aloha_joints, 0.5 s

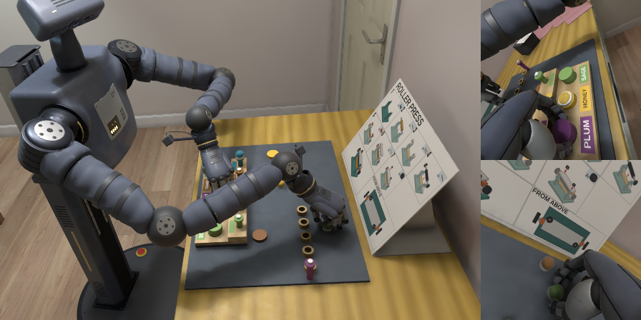R joints 58 15 -51 68 25 -74 43, 705 -113 28, 0 0 -100, 100 -8 0, 21, tips 15 27 124, 24 63 126, 7 63 125, -10 40 66, -22 39 59. L joints 62 27 -81 123 44 -70 40, 391 -47 49, -1 -1 -100, -58 81 -1, 30, tips 12 -24 124, 24 -68 125, 5 -70 124, -10 -42 56, -22 -42 51. Torso joints 655. Base. Camera 679 -893 848, -19 77 -61, 98 17 -9
[1.081, 0.467, -1.409, 2.154, 0.766, -1.227, 0.706, 0.31, 0.012, -0.024, 0.124, 0.024, -0.068, 0.125, 0.005, -0.070, 0.124, -0.010, -0.042, 0.056, -0.022, -0.042, 0.051, 1.009, 0.264, -0.898, 1.185, 0.434, -1.284, 0.758, 0.22, 0.015, 0.027, 0.124, 0.024, 0.063, 0.126, 0.007, 0.063, 0.125, -0.010, 0.040, 0.066, -0.022, 0.039, 0.059, 0.655, 0.000, 0.000, 0.000]

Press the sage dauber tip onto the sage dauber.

[1.084, 0.463, -1.408, 2.151, 0.777, -1.239, 0.707, 0.16, 0.018, -0.058, 0.111, 0.021, -0.052, 0.121, 0.005, -0.053, 0.119, -0.011, -0.042, 0.057, -0.022, -0.042, 0.051, 1.010, 0.264, -0.897, 1.184, 0.435, -1.285, 0.757, 0.02, 0.018, 0.057, 0.113, 0.021, 0.046, 0.119, 0.005, 0.049, 0.119, -0.010, 0.040, 0.061, -0.021, 0.039, 0.055, 0.655, 0.000, 0.000, 0.000]
